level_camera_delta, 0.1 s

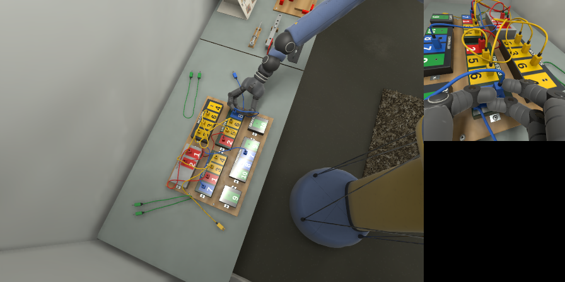R 62 1090 514, -55 60 -57, -75 -7 65, 0, tips 0 -8 158, 15 21 164, -15 -1 157. Base. Camera 2005, -5 95 32, 100 5 0

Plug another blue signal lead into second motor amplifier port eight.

R501509499500500499500t500517489i500477487m500491494 B500500500
